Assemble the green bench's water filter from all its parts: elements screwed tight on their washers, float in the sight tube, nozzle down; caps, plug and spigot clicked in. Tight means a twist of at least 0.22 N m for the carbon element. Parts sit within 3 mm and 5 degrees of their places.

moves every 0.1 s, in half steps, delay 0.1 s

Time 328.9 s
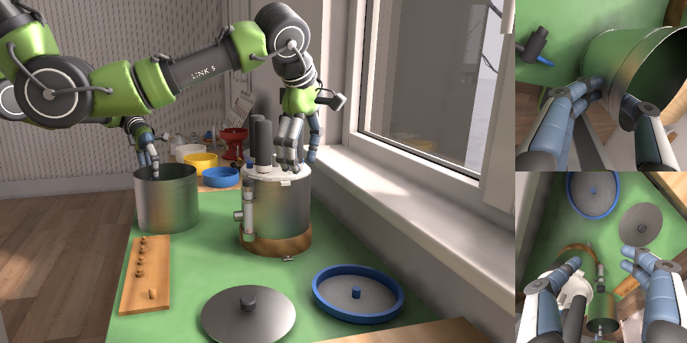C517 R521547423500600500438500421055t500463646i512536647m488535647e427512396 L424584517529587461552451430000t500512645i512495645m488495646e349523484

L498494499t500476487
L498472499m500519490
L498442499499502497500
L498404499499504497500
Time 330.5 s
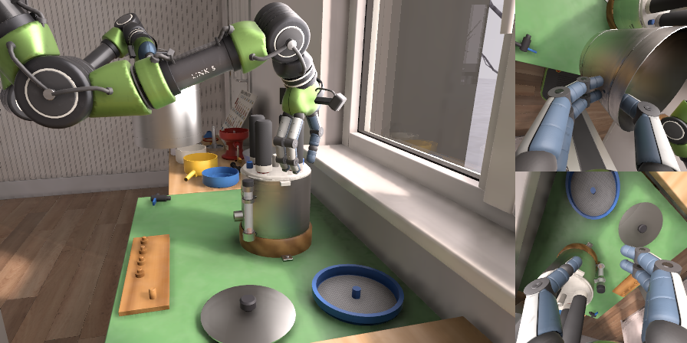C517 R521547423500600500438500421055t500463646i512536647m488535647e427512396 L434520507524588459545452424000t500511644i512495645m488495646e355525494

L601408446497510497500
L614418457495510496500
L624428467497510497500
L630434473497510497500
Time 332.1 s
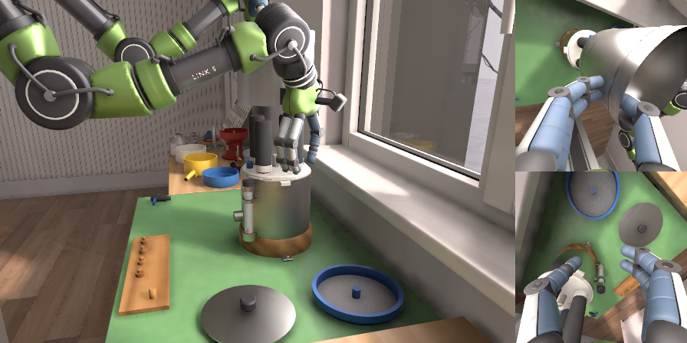C517 R521547423500600500438500421055t500463646i512536647m488535647e427512396 L505499491514588454526452416000t500511644i512495645m488495646e420501513

hold
hold
Lt500477488m500520489
L497496501496500499500
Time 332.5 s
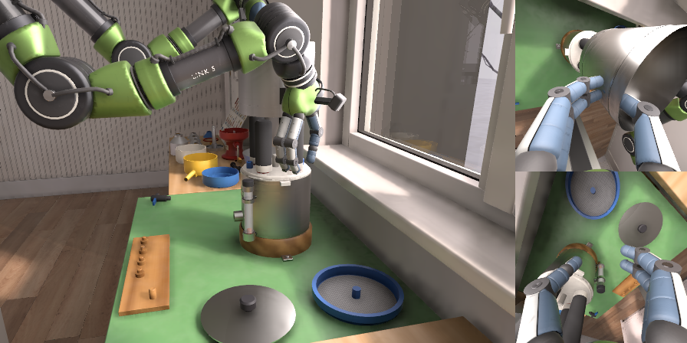C517 R521547423500600500438500421055t500463646i512536647m488535647e427512396 L505502491514588454525452416000t500511644i512495645m488495646e419502512

L496496501
hold
L496496499496500499500
L496506499
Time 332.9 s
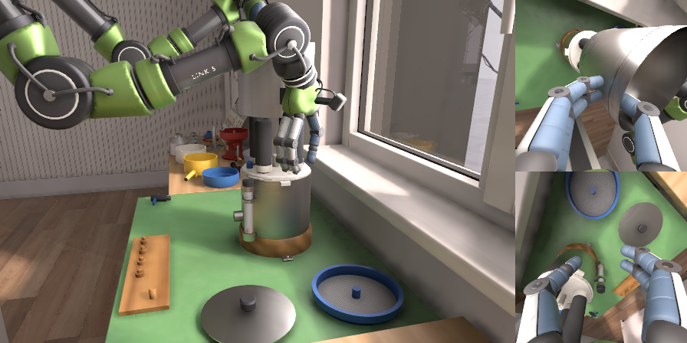C517 R521547423500600500438500421055t500463646i512536647m488535647e427512396 L505502491514588454525452416000t500511645i512495645m488495646e418502513

L498524499
L496548501496500499500
L497570501
L496586501
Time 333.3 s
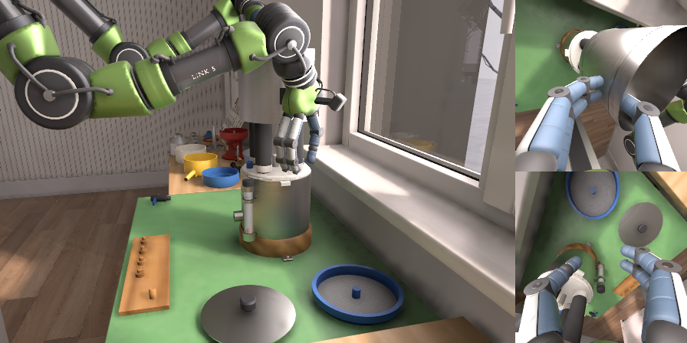C517 R521547423500600500438500421055t500463646i512536647m488535647e427512396 L505507491514587454525452416000t500511644i512495645m488495646e417503512

L497596501
L496600499
L496598499
L496586499
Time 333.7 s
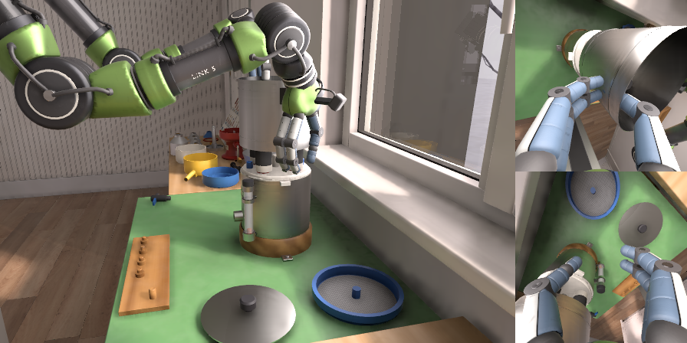C517 R521547423500600500438500421055t500463646i512536647m488535647e427512396 L505523491514587453525451416000t500511645i512495645m488495646e413507511

L496566501
L496546501
L496534501
L497522501
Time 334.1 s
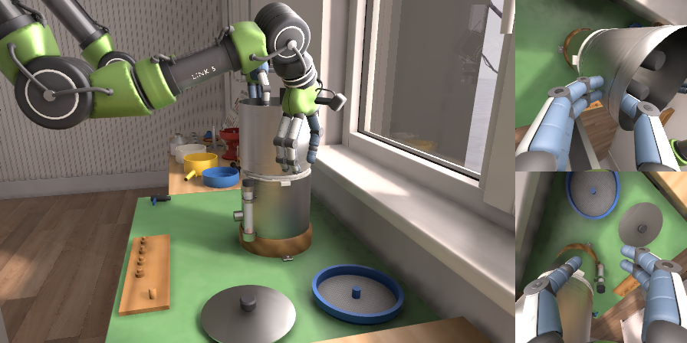C517 R521547423500600500438500421055t500463646i512536647m488535647e427512396 L505534491514587453525451416000t500511645i512495645m488495646e410509510

L498512499
hold
hold
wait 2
R517504487500502500500t500504500i500496500m500496500 L496500499500500500500t500482491i500512494m500516492
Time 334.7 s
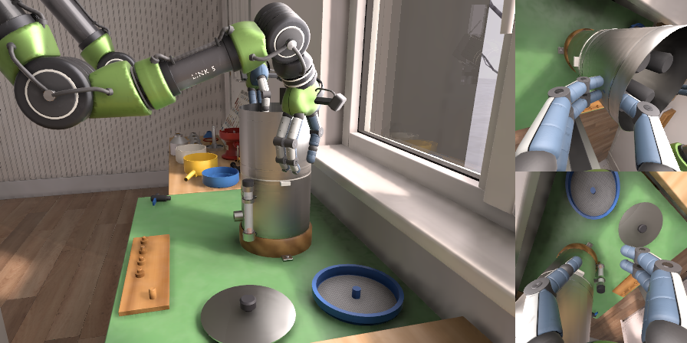C517 R521547423500600500438500421055t500463646i512536647m488535647e427512396 L505537491514587453525451416000t500511645i512495645m488495646e409509510

R541510474500504500500t500512500i500488500m500488500 Lt500494497i500504498m500505497
R572518457500508500500t500512500i500488500m500488500 Lt500501500i500499500m500499500
R593524446500508500500i500492500m500492500 Lt500502500i500498500m500498500
R604528439500510500500t500508498i500494499m500494499 Lt500503500i500496500m500496500
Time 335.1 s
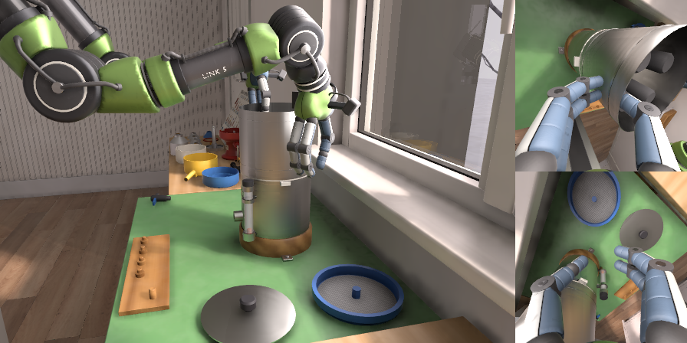C517 R528549419500600500436500423034t500474646i512525647m488525647e431509396 L505537491514588454525452416002t500513645i512494645m488494646e409509510

R601526440501510498500t500503500i500497500m500497500 L498494499t500504500i500495500m500496500
R584520449499508497500t500507498i500495499m500495499 L497474501t500507500i500491501m500488500
R561514460499506497500t500513496i500489497m500489497 L497446501t500504500m500491500
R534506476t500502500i500498500m500498500 L495422507502498501500t500501500i500494501
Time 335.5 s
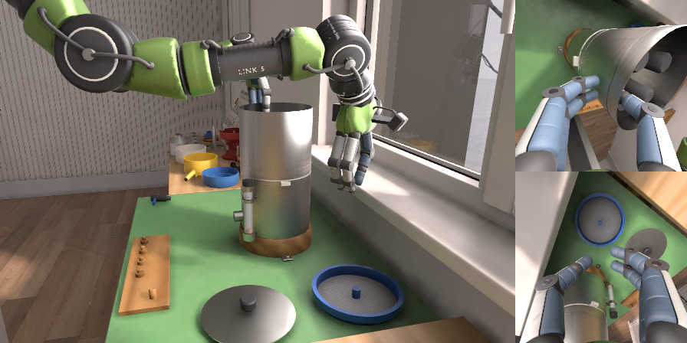C517 R544554410499600500432500426022t500481644i512520646m488520646e444499393 L505535491514587453525451416014t500519645i512487646m488487646e409509510

R515502488t500495502i500502501m500502501 L494408517506494502500
Rm500505502 L491412537515486505500
L488422557523478508500
L487432574530472512500
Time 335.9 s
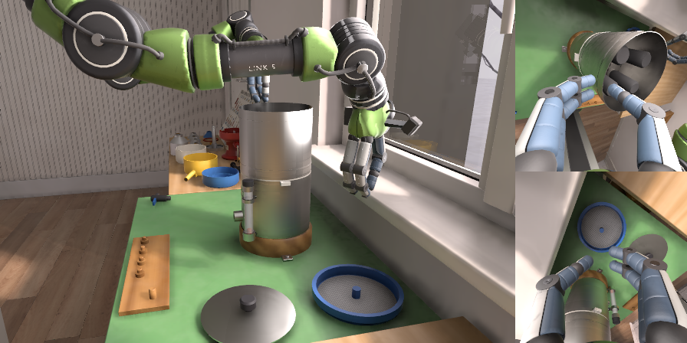C517 R548554408500600500432500427023t500479645i512520646m488519646e449494392 L504522494515590458530456415018t500518645i512483646m488483646e411508511

L486436582533468514500
L487436585535466514500
L485438584536466513500
L487440580534468512500
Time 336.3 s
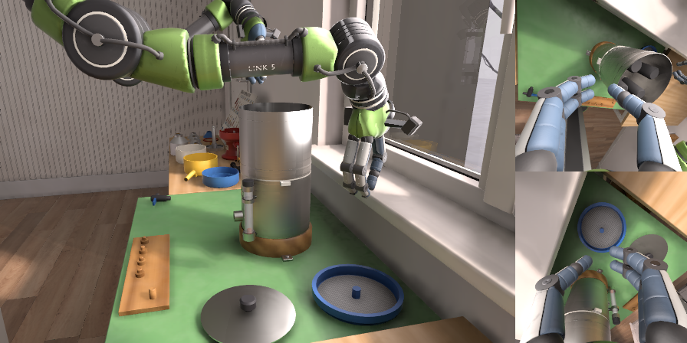C517 R548554408500600500432500427024t500479645i512520646m488520647e449494392 L503512508513596477547474416018t500518645i512483646m488483646e414505513

L488444572532472511500
L490456558524478510500
L492466542518484508500
L493480525511490504500
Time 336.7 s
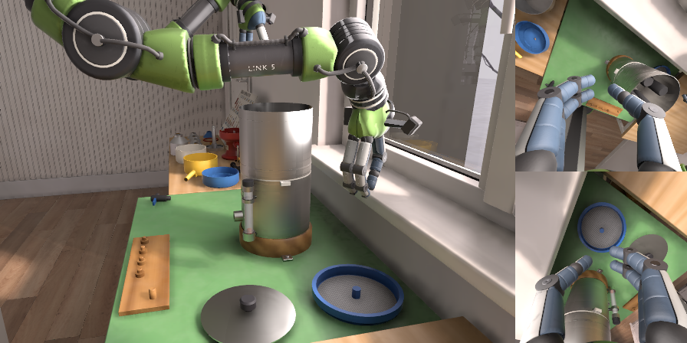C517 R548554408500600500432500427024t500479645i512520646m488520647e449494392 L501503520509600496561491421018t500518645i512483646m488483646e419501516

hold
hold
hold
hold
hold
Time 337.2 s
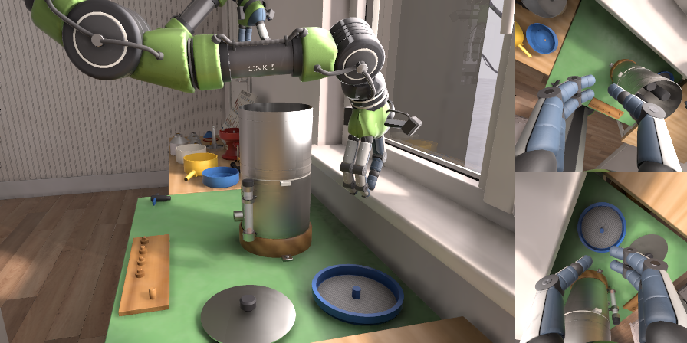C517 R548554408500600500432500427024t500479645i512520646m488520647e449494392 L500502522508600499563494423018t500518645i512483646m488483646e419501516

hold
R497498501
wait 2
R497500501 L498502499
R497508501e506504500 L498510499e504506501
R497520501e506518500 L498522499e504520501
R498536499e504534499 L498536499e504536501
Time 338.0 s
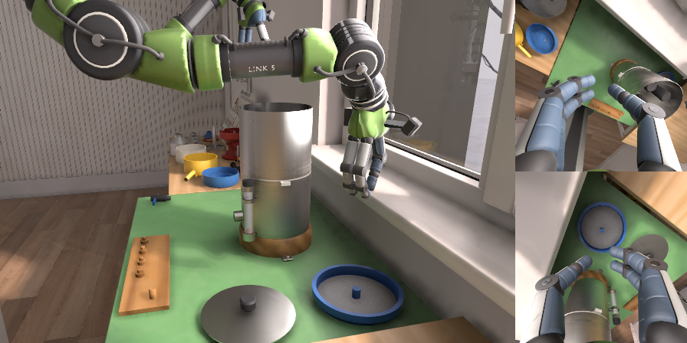C517 R548556409500600500432500427024t500479645i512520646m488520647e449495392 L501504522508600499563494423018t500518645i512483646m488483646e419502516

R498550499e504544499 L498550499e502548501
R498564499e506548500 L497564501e498556499
R496566499e506550500 L497566501e498558499
R496562499e504550499 L496562501e500556500
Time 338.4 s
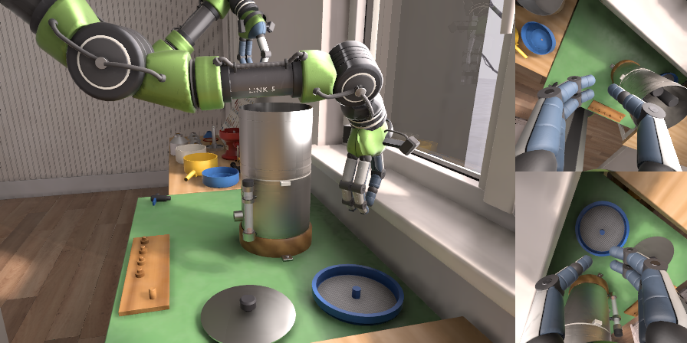C517 R548564409500600500432500427024t500479645i512520646m488520647e449501392 L501512522508600499563494423018t500518645i512483646m488483646e419508516

R498554499e504550499 L496556499e502554501
R497554501e504550499 L496554499e502554501
R497554501e506550500 L498556499e504554501
R497554501e504552499 L498556499e504554501
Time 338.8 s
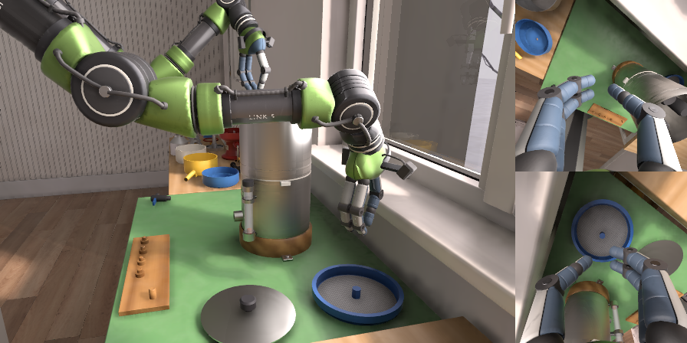C517 R548574408500600500432500427024t500479645i512520646m488520647e449510392 L500521522508600499563494423018t500518645i512483646m488483646e418518516

R498554499e504552499 L498556499e504554501
R498554499e504552499 L498554499e504554501
R496554499e504552499 L498554499e504554501
R496554499e504552499 L498554499e504554501
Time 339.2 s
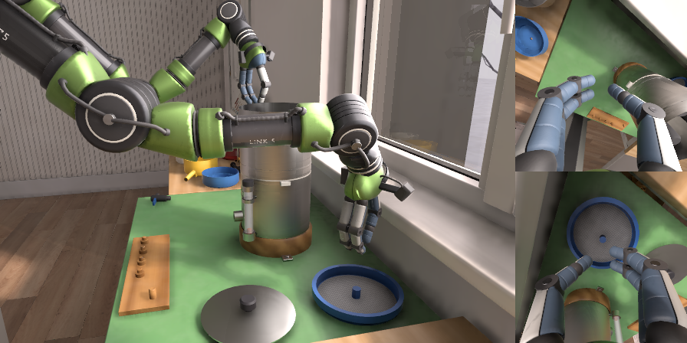C517 R548583409500600500432500427024t500479645i512520646m488520647e449519392 L500531522508600499563494423018t500518645i512483646m488483646e418527516

R496554499e504552499 L497554501e504554501
R498554499e504552499 L497554501e504554501
R497556501e504552499 L497556501e504554501
R497552501e504552501 L498554499e504554501
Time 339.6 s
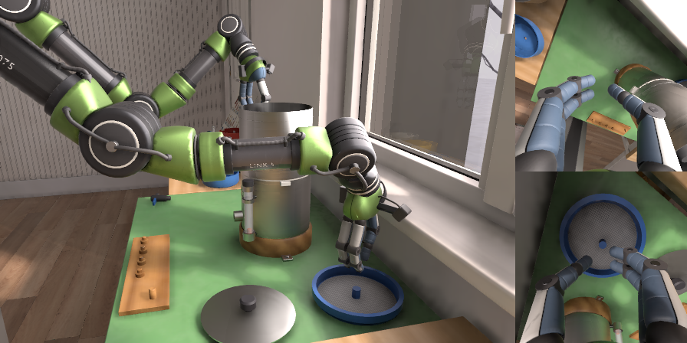C517 R548592408500600500432500427024t500479645i512520646m488520647e449529392 L500540522508600499563494423018t500518645i512483646m488483646e419536516

R497544501e504552501 L498544499e508550503
R498528499e504540501 L498530499e508536501
R498514499
hold
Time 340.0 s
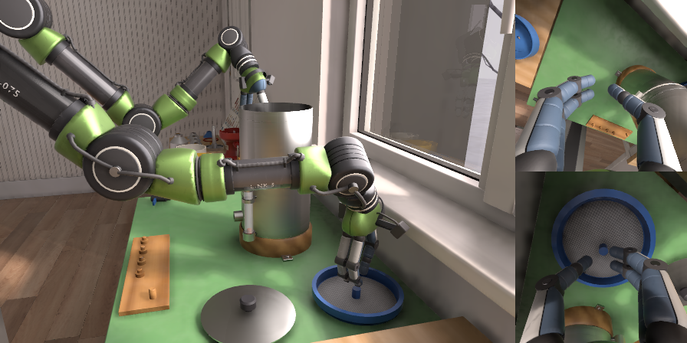C517 R548599409500600500432500427024t500479645i512520646m488520647e449538392 L501547522508600499563494423018t500518645i512483646m488483646e419544516

hold
hold
R498518499t500505500i500495500m500495500
R498534499500502500500
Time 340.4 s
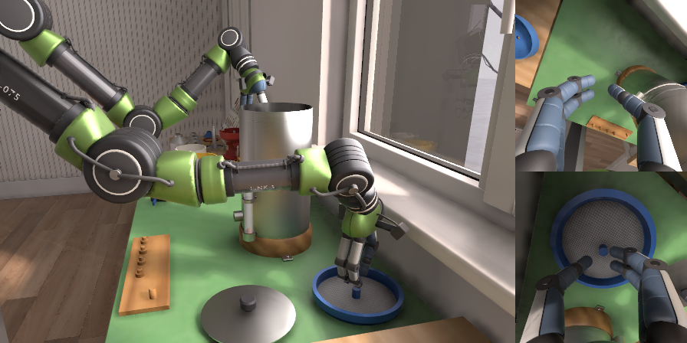C517 R548599408500600500432500427024t500479645i512520646m488520647e449539392 L501547522508600499563494423018t500518645i512483646m488483646e419545516

R498546499t500505500m500495500
R498544499t500505500i500495500m500495500
R498530499t500505500i500495500m500495500
R496516499t500505500i500495500m500494500
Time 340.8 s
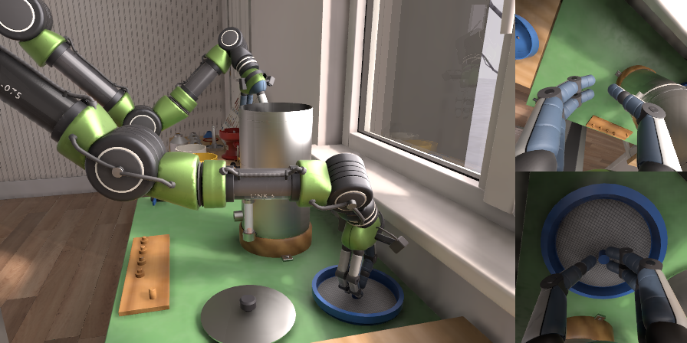C517 R548607408500600500431500428010t500486645i512513647m488513647e450538392 L501547522508600499563494423018t500518645i512483646m488483646e419545516

Rt500505500i500495500m500499500
Rt500503499i500498499m500497499
Rt500511495i500492496m500491496
Rt500518490i500486493m500485493
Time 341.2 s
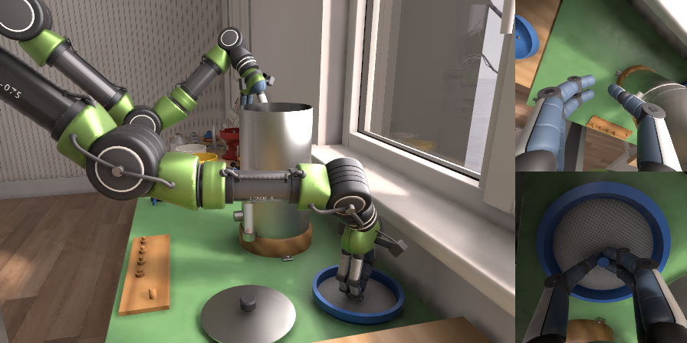C517 R548607408500600500431500428006t500488646i512512646m488511647e450538392 L500547522508600499563494423018t500518645i512483646m488483646e419545516

Rt500520489i500484493m500484493
R496496501
R494474500
R488446498
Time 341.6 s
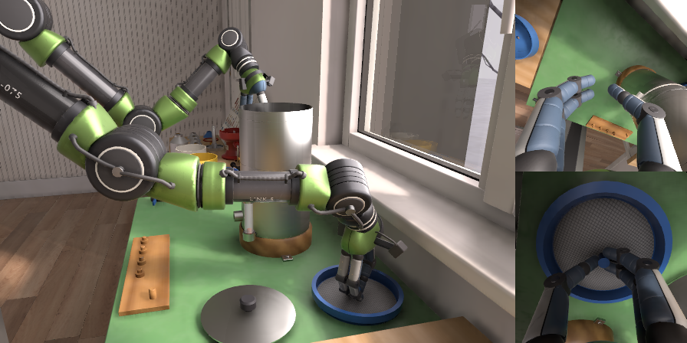C517 R548608408500600500431500428003t500490644i512511646m488510646e450538392 L501547522508600499563494423018t500518645i512483646m488483646e419545516

R480408497501498498500
R468382493500496500500
R460368492
R458360492500496500500
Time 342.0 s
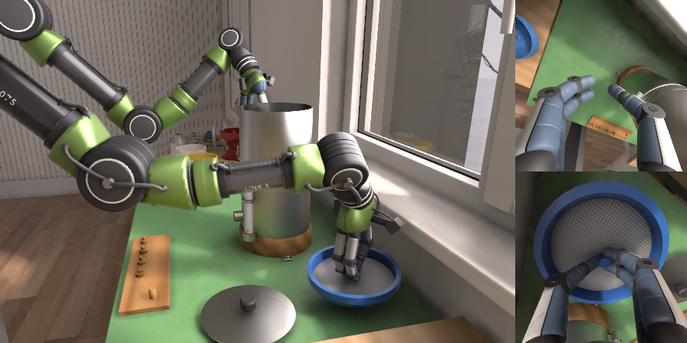C517 R544591408501600500432500427003t500491644i512511646m488510646e445543391 L501547522508600499563494423018t500518645i512483646m488483646e419545516

R458358494
R458358492499496502500
R458358494501496503500
R458358492501496503500t500517492i500484493m500484493
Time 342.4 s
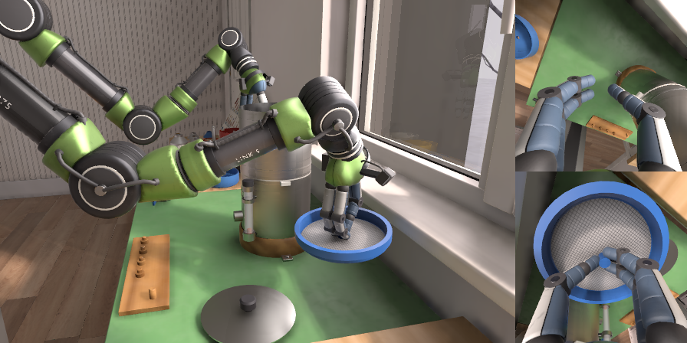C517 R538572407501600500433501425003t500491644i512511646m488510646e444544391 L501547522508600499563494423018t500518645i512483646m488483646e419545516

R456358493499496502500
R456358493499496502500
R457356496499496502500
R455358501500496500500
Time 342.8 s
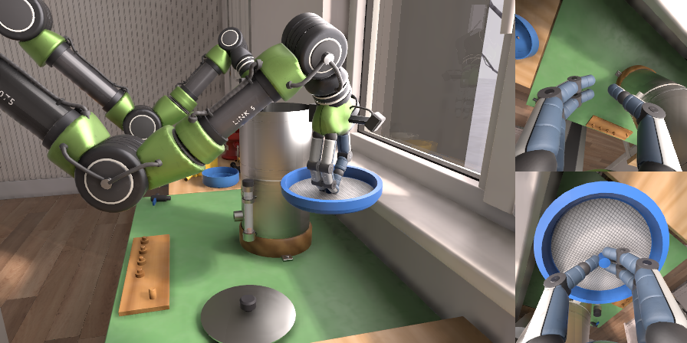C517 R531547405500600500435500424003t500490644i512511646m488510646e448540390 L501547522508600499563494423018t500518645i512483646m488483646e419545516

R453360513500496500500
R449366531503496497500
R446380557507496492500
R444396582510498484500
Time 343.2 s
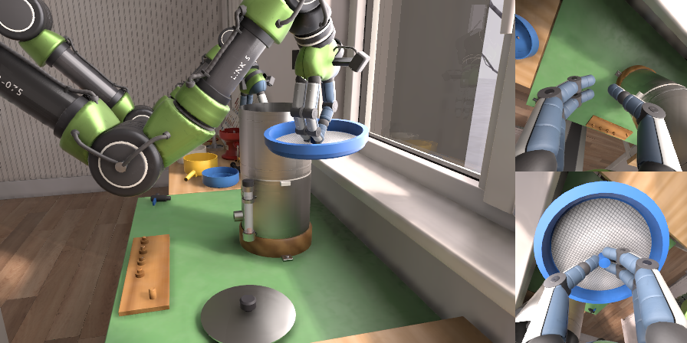C517 R524528408502600501436502423003t500490644i512511646m488510646e452536391 L501547522508600499563494423018t500518645i512483646m488483646e419545516

R445422604511498487500
R448444619508496490500
R451468629505494498500
R454484637502492501500
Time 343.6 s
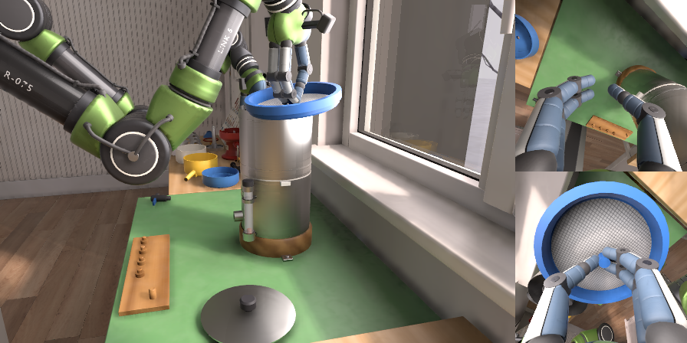C517 R516516424509599506438510422003t500490644i512511646m488510646e453534398 L500547522508600499563494423018t500518645i512483646m488483646e419545516

R457494640498492506500
R460498639495490507500
R462500633493492508500
R465506619492492510500
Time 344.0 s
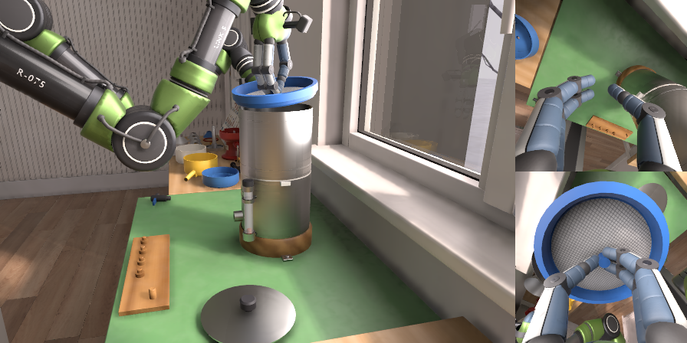C517 R509515446506600505442507419003t500490644i512511646m488510646e451533412 L501547522508600499563494423018t500518645i512483646m488483646e419545516

R474520586492494510500
R483532549493494508500
R492530518
hold
